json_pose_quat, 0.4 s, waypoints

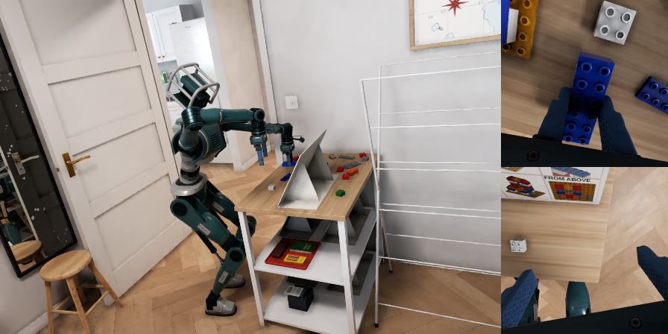R 409 -255 997, 0 0 -100, 0 -100 0, 110. L 476 185 806, 0 0 -100, -17 -99 0, 30. Base. Camera 731 -1851 1531, -22 92 -33, 97 18 -17
{"right": {"position": [0.409, -0.255, 0.997], "rotation": [0.000, -1.000, 0.001, -0.001], "gripper": 0.110}, "left": {"position": [0.476, 0.185, 0.806], "rotation": [0.000, 0.996, -0.085, -0.002], "gripper": 0.030}, "base": [0.000, 0.000, 0.000]}

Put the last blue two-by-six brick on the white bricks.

{"left": {"position": [0.526, 0.245, 0.846], "rotation": [-0.003, 0.997, -0.083, -0.002], "gripper": 0.000}}
